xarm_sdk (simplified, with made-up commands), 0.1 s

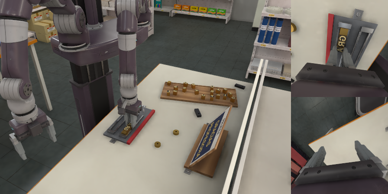R 294 -521 173, -1 1 -100, 0 100 1, 94. L 317 -132 38, -1 1 -100, -96 -27 0, 19. Base. Camera 945 -686 751, -57 59 -57, 73 69 -2
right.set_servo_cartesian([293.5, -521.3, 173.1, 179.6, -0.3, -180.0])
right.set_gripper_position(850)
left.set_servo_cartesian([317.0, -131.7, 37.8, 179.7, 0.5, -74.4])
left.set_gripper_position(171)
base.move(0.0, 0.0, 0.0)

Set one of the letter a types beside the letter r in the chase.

right.set_servo_cartesian([293.6, -521.0, 173.2, 179.6, -0.3, -180.0])
left.set_servo_cartesian([317.6, -134.0, 34.0, 179.8, 0.5, -74.4])
left.set_gripper_position(0)
